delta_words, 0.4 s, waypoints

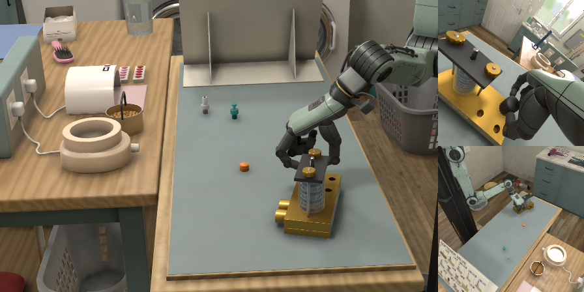R 168 736 1385, 1 100 -2, -99 1 12, 22, tips 17 28 130, 29 84 131, 8 53 85, -14 50 75. Base. Camera 808, -1 44 90, 100 3 0

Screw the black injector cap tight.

R right 0 tipaway 0 close 15t490511499i508488498m500500500r500500499 B500500500
